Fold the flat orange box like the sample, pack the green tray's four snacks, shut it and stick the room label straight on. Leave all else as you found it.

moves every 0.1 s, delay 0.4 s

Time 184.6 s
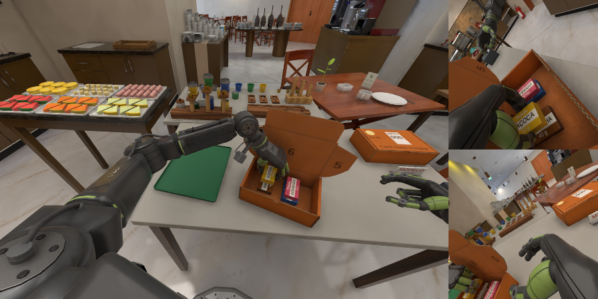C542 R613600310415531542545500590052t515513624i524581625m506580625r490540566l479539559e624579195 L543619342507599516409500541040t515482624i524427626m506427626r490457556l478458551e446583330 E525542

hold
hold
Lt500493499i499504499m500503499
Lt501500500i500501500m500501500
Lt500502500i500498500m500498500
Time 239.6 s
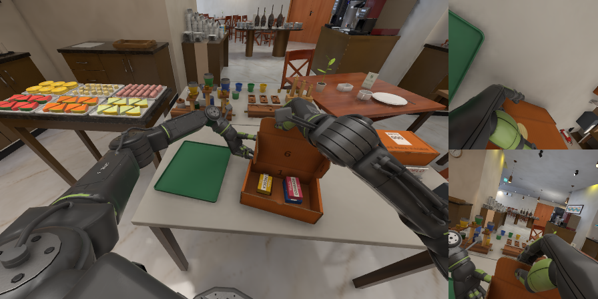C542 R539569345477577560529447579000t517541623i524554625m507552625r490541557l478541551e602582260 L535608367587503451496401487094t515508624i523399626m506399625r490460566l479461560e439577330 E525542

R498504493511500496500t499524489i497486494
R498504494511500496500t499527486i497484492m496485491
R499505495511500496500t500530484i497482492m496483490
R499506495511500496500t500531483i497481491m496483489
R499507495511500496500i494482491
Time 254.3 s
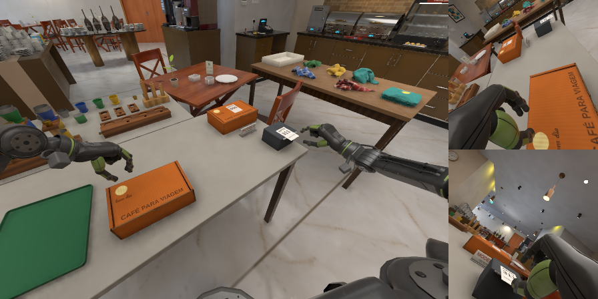C542 R589611383453558566466419548018t515523625i515570625m506544574r490540566l479539559e621564279 L419600333506600498438502422029t515475624i524431625m506431625r490460566l479461560e369558246 E484542

hold
hold
L499499499
hold
R498498499 L497499498
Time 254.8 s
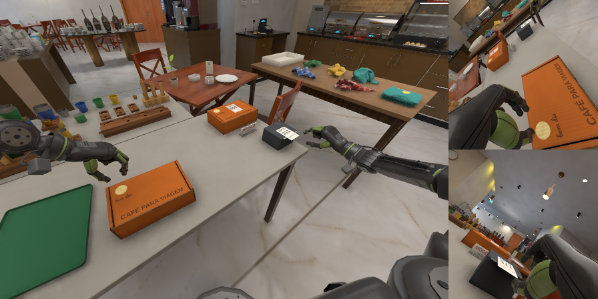C542 R591612384453559566466419548018t515523625i515570625m506544574r490540566l479539559e621564280 L417599331500600500427500432029t515475624i524431625m506431625r490460566l479461560e370558246 E484542

R498499499 L497499498
hold
hold
R499498499
R498499499
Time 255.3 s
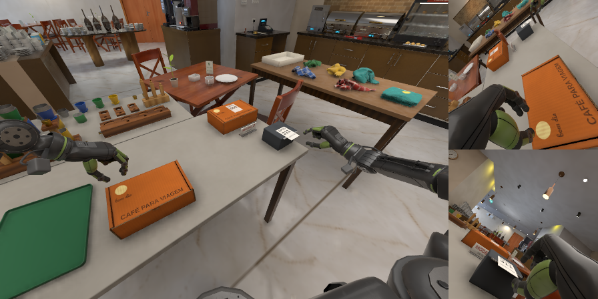C542 R591612384453559566466419548018t515523625i515570625m506544574r490540566l479539559e621564280 L416599331500600500427500432029t515475624i524431625m506431625r490460566l479461560e369558246 E484542

R491507507
R481517518
R479515522
R483506519t500504500i500497500
R490499512t500506500i500495500
R493497507
Rt500505500i500495500
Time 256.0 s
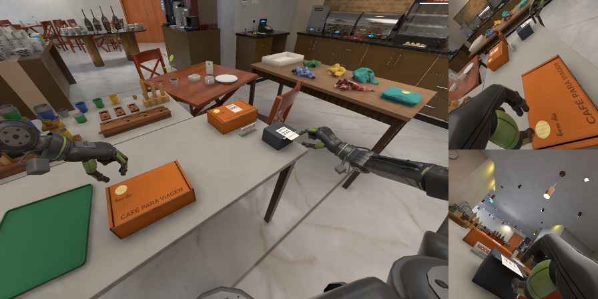C542 R586617389453559566466419548019t515523625i515570625m506544574r490540566l479539559e616569287 L416599331500600500427500432029t515475624i524431625m506431625r490460566l479461560e369558246 E484542

Rt500504500i500495500
Rt500504500i500495500
Rt500505500i500495500
Rt500505500i501495500
Rt500505500i501495500
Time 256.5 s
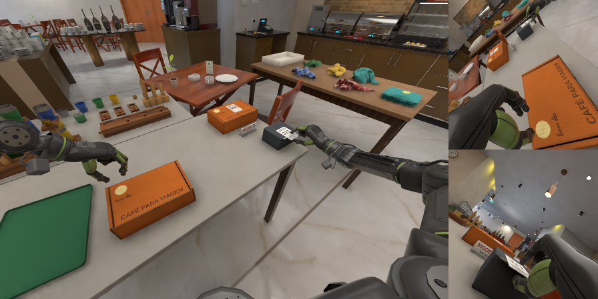C542 R582618394453559566466419548009t515530625i515564625m506544574r490540566l479539559e614570290 L416599331500600500427500432029t515475624i524431625m506431625r490460566l479461560e369558246 E484542

Rt500505500i501495500
Rt500505500i501495500
Rt500505500i501495500
Rt500503499i500496499
R499499500t501506497i501492496m500500498r500500498l500500499
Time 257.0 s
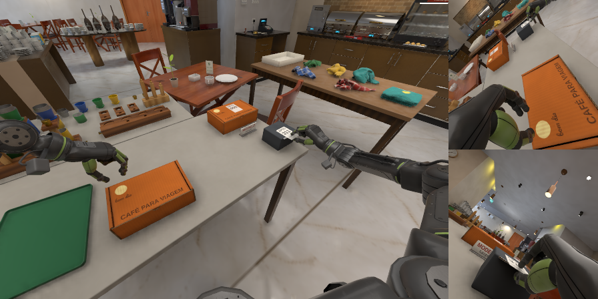C542 R582618394453559566466419548000t515537625i516557626m506544574r490540566l479539559e614570290 L416599331500600500427500432029t515475624i524431625m506431625r490460566l479461560e369558246 E484542

Rt501509496i502489495m500500497r500500497l500500497
Rm500500497
Ri501490496m500500497r500500497
R499496498t500507498m500500497r500500497l501501498
R499492498m500500497l501501498
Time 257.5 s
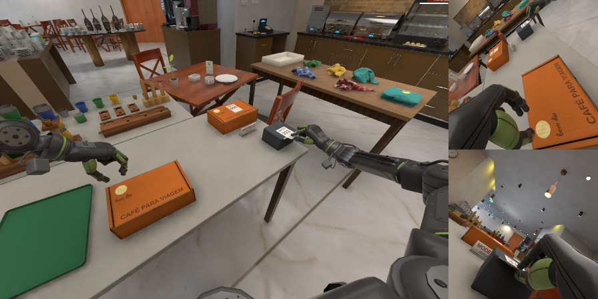C542 R582618395453559566466419548000t515540624i516554626m506544573r490540565l479539559e614570290 L416599331500600500427500432029t515475624i524431625m506431625r490460566l479461560e369558246 E484542

R500485498m500500497r500500497l501501498
R500479498m500500497l500500498
R500469498m500500497r499500497l500500498
R499460498
R487459492m500500497r500501498l500501498
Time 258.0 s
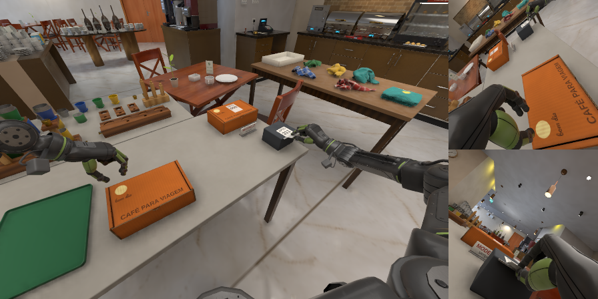C542 R581616395453559566466419548000t515542624i516554625m506544568r491540561l479540555e615569289 L416600331500600500427500432029t515475624i524431625m506431625r490460566l479461560e369558246 E484542

R470464484
R458473478
R453482476501501500500m500501499r499501499l500501499
R452490475
R452496475500501500500
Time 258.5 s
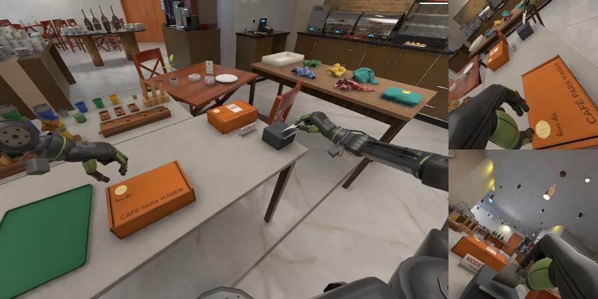C542 R578599393453559566466419548000t515542624i516553625m506544564r490540557l479541552e620562281 L416599331500600500427500432029t515475624i524431625m506431625r490460566l479461560e369558246 E484542

R453498476r500502499e499500503
R454499476500501500500
R454499476
R452502475500501500500
R451500475500501500500
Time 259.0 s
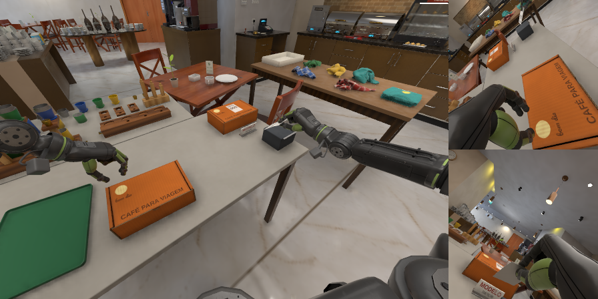C542 R553593381454559567467419549000t515542624i516553625m506545563r490541556l478542551e622561278 L416600331500600500427500432029t515475624i524431625m506431625r490460566l479461560e370558246 E484542

R451500475
R451500475500501499500e481507527
R451500474500502499500e477506531
R451500474
R451500474500501500500
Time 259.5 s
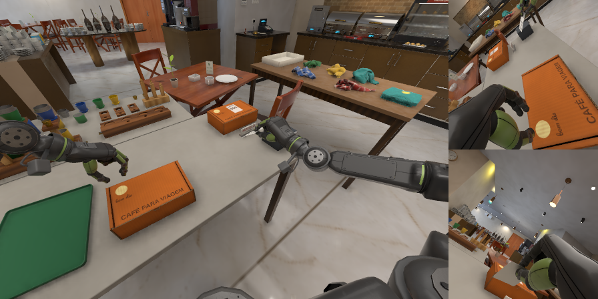C542 R527593368454558567468419549000t515542624i516553625m506545563r490543555l478542551e617565286 L416600331500600500427500432029t515475624i524431625m506431625r490460566l479461560e370558246 E484542

R450500474
R450499474500501500500
R451499474
R451500474500501500500e445516527
R451501474e441515523
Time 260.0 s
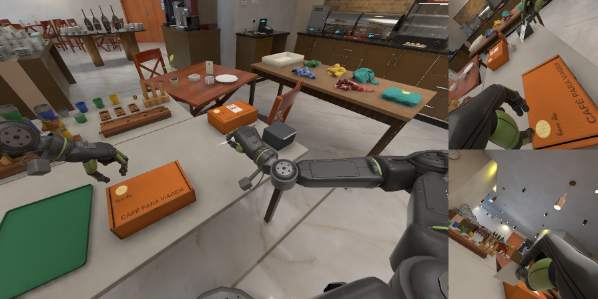C542 R500593355456559568468419549000t515542624i516553625m506545563r490543555l478542551e602570304 L416600331500600500427500432029t515475624i524431625m506431625r490460566l479461560e370558246 E484542

R451501474500501500500e439515518
R451503474e438517511
R452503474500501500500e438516505
R452504474e439515500
R452505474500501501500e441520492
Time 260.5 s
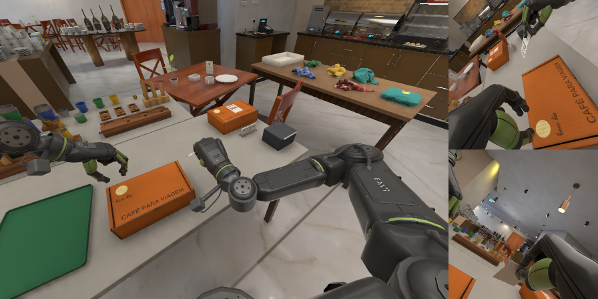C542 R473594342457559569469419550000t515542624i516553625m506545563r490543555l478542551e573579318 L417600331500600500427500432029t515475624i524431625m506431625r490460566l479461560e370558246 E484542

R461504479e455524487
R481501489e479515491
R497499497500500500500t502507497e496505497
hold
hold
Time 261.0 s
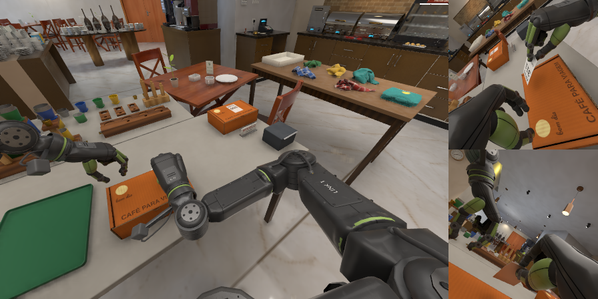C542 R447596330459559570470419550000t515542624i516553625m506545563r490543555l478542551e542589317 L417600331501600500427500432029t515475624i524431625m506431625r490460566l479461560e370558246 E484542

hold
R501499499
R502499500
R503499500
hold
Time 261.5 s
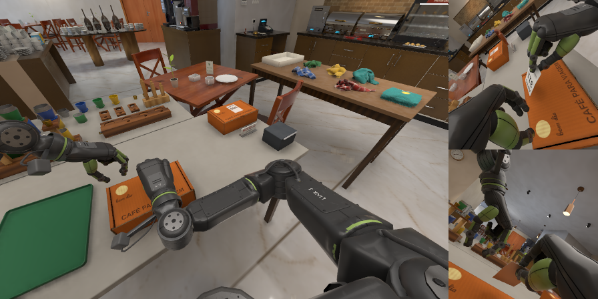C542 R444597328459559570470419550000t515542623i517553625m506545563r490543555l478542551e541591316 L417600331500600500427500432029t515475624i524431625m506431625r490460566l479461560e370558246 E484542

hold
hold
R496512504497502504500e498519490 L510502506
R493525508495504508500e496530482 L519506513
R497528503496504506500 L523508516
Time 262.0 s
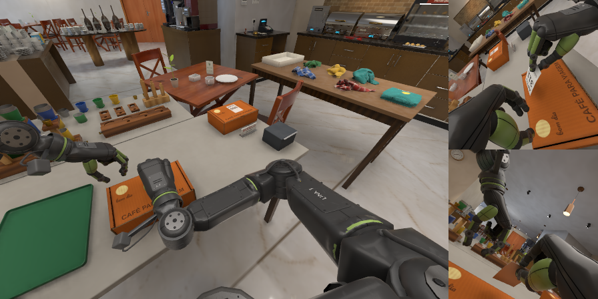C542 R444597328459559570470419550000t515542623i517553625m506545563r490543555l478542551e541591316 L417600331501600500427500432029t515475624i524431625m506431625r490460566l479461560e370558246 E484542

R504521495 L522508516500500501500
R506516491 L522508516
R505512492 L522507516
R504510495 L522507515
R503509497 L520507514
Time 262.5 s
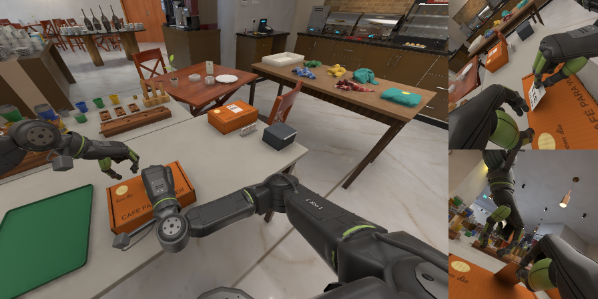C542 R443607329458559569478420556000t515542623i517553625m506545563r490543555l478542551e541601310 L425604337500600500427500432029t515475624i524431625m506431625r490460566l479461560e374560254 E484542

R502505498 L513504509
hold
L501499499
hold
hold
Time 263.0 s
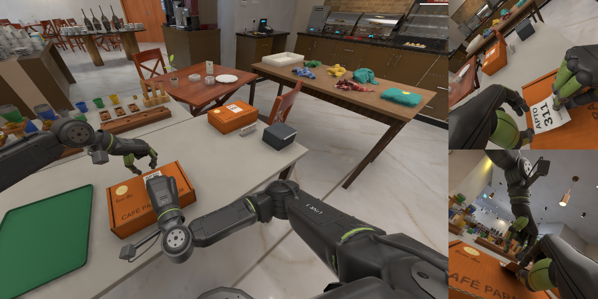C542 R444613327458559569478420556000t515542623i517553625m506545563r490543555l478542551e542604308 L435608344500600500427500432029t515475624i524431625m506431625r490460566l479461560e379562263 E484542

hold
R501498499 L502498500
L503498500e501497502
Le501496502
hold
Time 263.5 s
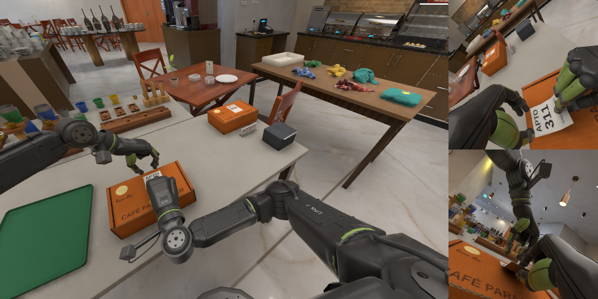C542 R444613327458559569478420556000t515542623i517553625m506545563r490543555l478542551e542604308 L435608344500600500427500432029t515475624i524431625m506431625r490460566l479461560e380562263 E484542

hold
L503506498
L504513497
L504516497
R501499500 L502513499
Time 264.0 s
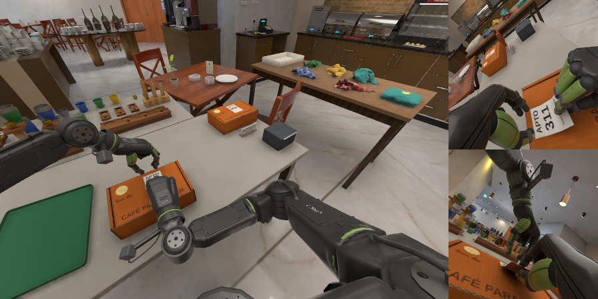C542 R444613327458559569478420556000t515542623i517553625m506545563r490543555l478542551e542604308 L436608344500600500427500432029t515475624i524431625m506431625r490460566l479461560e380560263 E484542

L501508499
L501504499
hold
hold
hold
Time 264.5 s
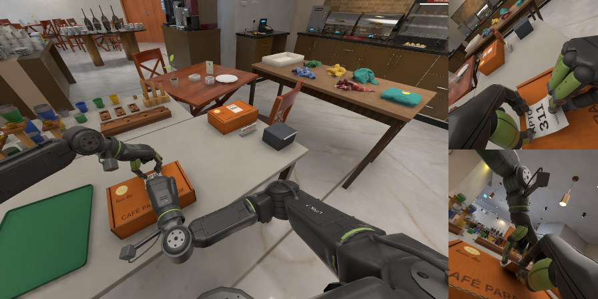C542 R444613327457559569478420556000t515542623i517553625m506545563r490543555l478542551e542604308 L436614344500600501427500432029t515475624i524431625m506431625r490460566l479461560e380563264 E484542

hold
R501500500
hold
Li500500501m500499501
hold
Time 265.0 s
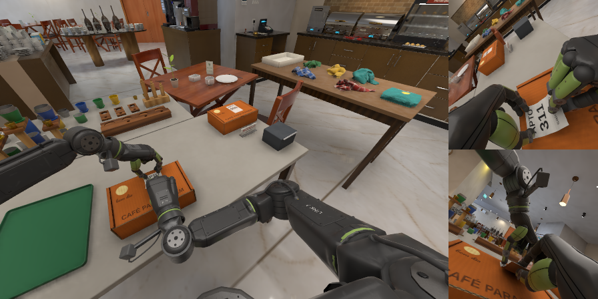C542 R444613327457559569478420556000t515542623i517553625m506545563r490543555l478542551e542604308 L436614344500600501427500432029t515476624i524431625m506431625r490460566l479461560e380563264 E484542

Lt499499501
Rt501505499i501493498 Li500499500
Rt500502499i500498499
Rt500499500i500501500
Rt500497500i500503500
Rt500495500i499505500
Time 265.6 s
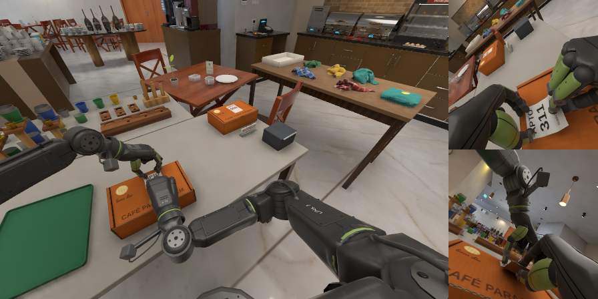C542 R444613327457559569478420556000t515542623i517553625m506545563r490543555l478542551e542604308 L436613345500600501427501432029t515475625i523432626m506432625r490460566l479461560e380564264 E484542

R501499500t500488500i499511500m500499505r500498504l500498503 Lt499500499
Rt500487500i499509500m500499504r500499503l500499503
Rt500487500m500499507r500498507l501498506 Lm500498500
Rt500491501r500499504l500499502
Rm500501504l501498504 Lt499500500
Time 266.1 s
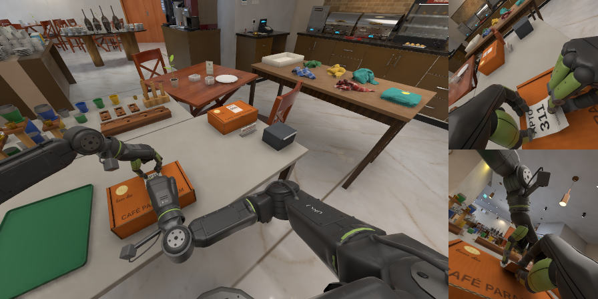C542 R444613328458559569478420556000t515538623i516556625m506545563r490543556l478542551e542604308 L436613345500600500427500432029t515475625i524431626m506431626r490460566l479461560e380563264 E484542

Rm500501503r500500502
Rm500500502r500500502
Rm500500502r500500502l500500502
R502500498t500495501r500500502
R502500497m500500502r500500502
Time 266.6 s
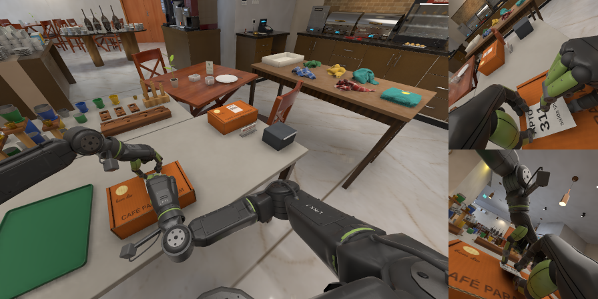C542 R444613328458559569479420555012t515527624i515564625m507544571r490540562l479539557e542604308 L437614344500600501427501432030t515475624i523431625m506431625r490460566l479461560e380564264 E484542

R503500496t500496501
R503500495
R504500493t499496501 Lt499499500i501499500
R505499491
R508498489t499497501 Lm500499501
R511496487
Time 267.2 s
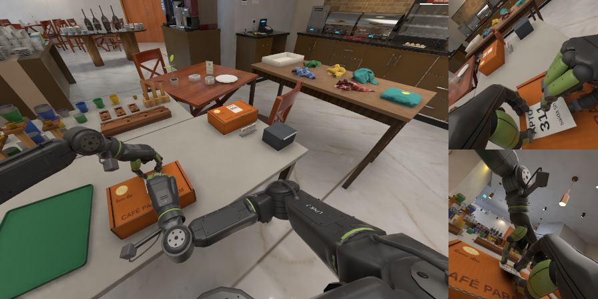C542 R444613327458559569479420555012t516527624i515564625m507544574r490540566l478539559e542604308 L437613344500600501427501432030t515476624i524431625m506431625r490460566l479461560e380563264 E484542

R521491481t499499501
R531485480t500495500i500507500e521508496 L501502498m500500501
R535482493502499500500t500488499i499516500e530503499 L502494495i499500500
R534482509503499499500t500489499 L505487491
R533484517503499499500i500509500 L511488485t501500500m500501499
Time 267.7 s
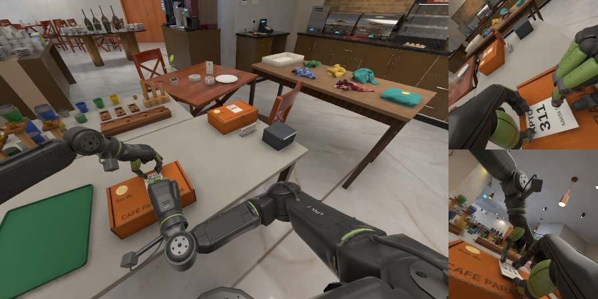C542 R448611322457559569478420556015t515524625i515564625m507544574r490540566l478539559e545606307 L436613344500600501427501432030t515475624i524431625m506430625r490460566l479461560e380564264 E484542

R533487519503499499500t500498500 L514497479t501501500
R533490520503499499500 L510508484
R533493520503499500500e544479502 L504514494
R534495521503499500500e545477499 L501510499
R534496522503499499500 L501502499
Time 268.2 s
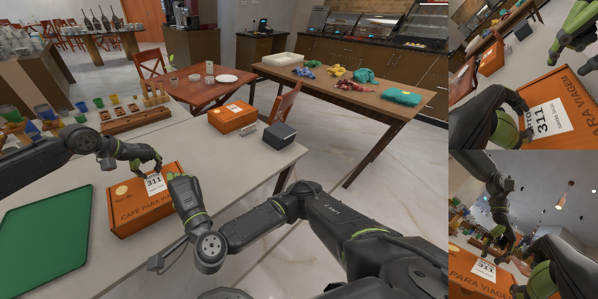C542 R466603322457557570476418553034t514513624i515580625m507544574r490540566l478539559e564602308 L439610339500600500427500432029t515475624i523431625m506431626r490460566l479461560e378562261 E484542

R534497521503499499500 L502493496m500499501e500493501
R531497519503499499500 L506485491t500499500
R520498511502499499500 L511487484
R507498503 L513497478
L508508484
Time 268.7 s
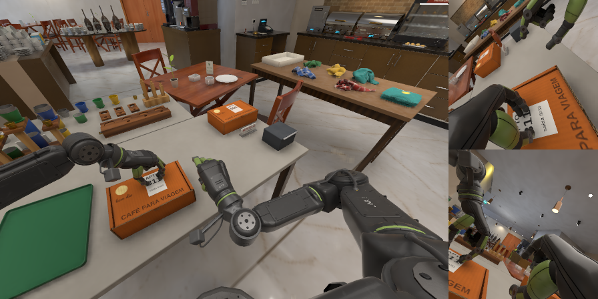C542 R483600334457554572474416548034t515513625i515580625m507544574r490540566l478539559e588590306 L441613337500600500427500432029t515476624i523431625m506432625r490460566l479461560e377562260 E484542

L503514494
L501511499
hold
hold
hold
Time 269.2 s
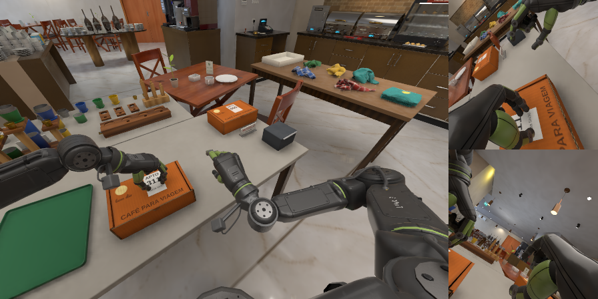C542 R490600338456553572473415546034t515513625i515580625m507544574r490540566l478539559e594587304 L445612329500600500427500432029t515475624i523431625m506431626r490460566l479461560e375562258 E484542

Li501500500m500498501
hold
R499499499
Lt500501500
Lm501497501
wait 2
L499482499t500511500i499489500m500487501
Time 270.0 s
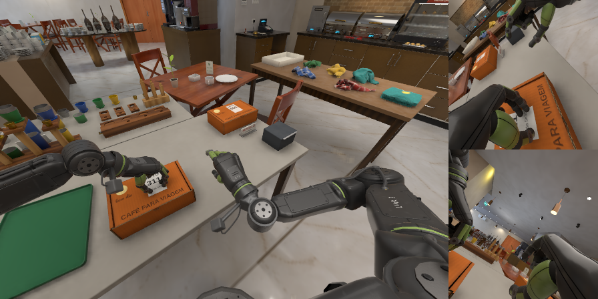C542 R490600338456553572473415546034t515513625i515580625m507544574r490540566l478539559e593587304 L445614329500600501427500432028t515475624i524431625m506432625r490460566l479461560e375562258 E484542

L497463497t500512500i499487500m500485501
L489458489t500508500i499492500m500492500
L480467479t500502500i500499500m500500499
L472478471t500499500e484491465
L467487468m500502500e485494460
L466491467e487498457
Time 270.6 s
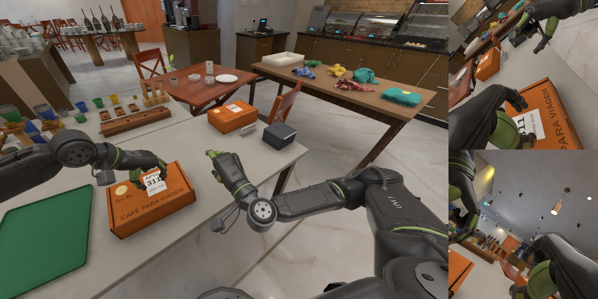C542 R490600338456553572473415546034t515513625i515580625m507544574r490540566l478539559e593587304 L443603327500600500427500432051t515485624i523420625m507419626r490460566l479461560e374558255 E484542

L467492467e491500456
L467491467e494499456
L470491470e496497459
L482494481e498499476
L494498493
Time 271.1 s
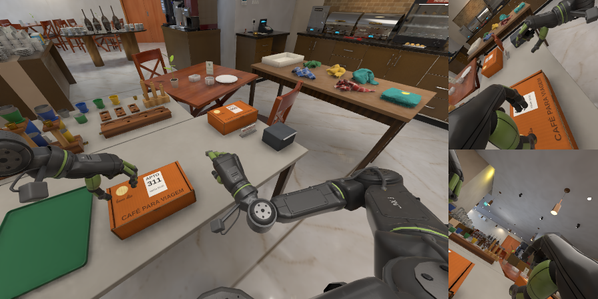C542 R490600338456553572472415546034t515513625i515580625m507544574r490540566l478539559e594587304 L426596312500600501427500432048t515485624i524422625m507422625r490460566l479461560e366556233 E484542

hold
L501499501
hold
hold
hold
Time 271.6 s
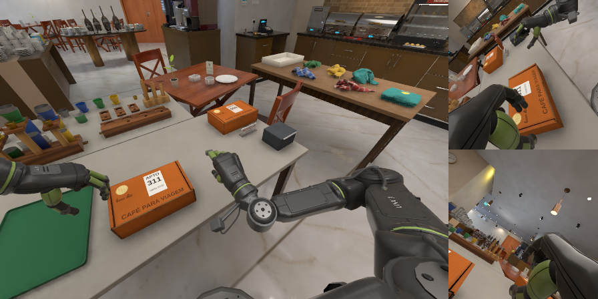C542 R490600338456553573473415546034t515513625i515580625m507544574r490540566l478539559e594587304 L417593304500600500427500432048t515485624i524422625m507422625r490460566l479461560e365555222 E484542

hold
hold
hold
hold
hold
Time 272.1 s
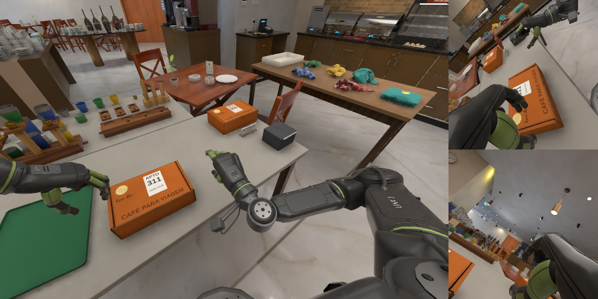C542 R490600338456553573473415546034t515513625i515580625m507544574r490540566l478539559e594587304 L417593304500600500427500432048t515485624i524422625m507422625r490460566l479461560e365555222 E484542

hold
hold
hold
hold
hold
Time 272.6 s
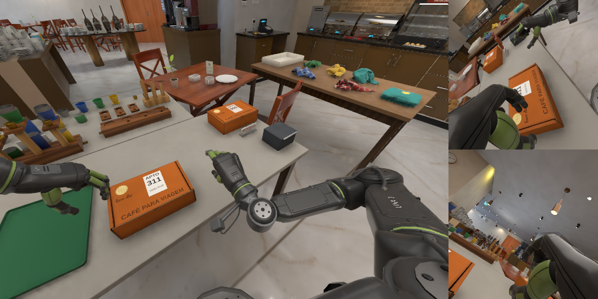C542 R490600338456553573473415546034t515513625i515580625m507544574r490540566l478539559e594587304 L417593304500600500427500432048t515485624i524422625m507422625r490460566l479461560e365555222 E484542

done
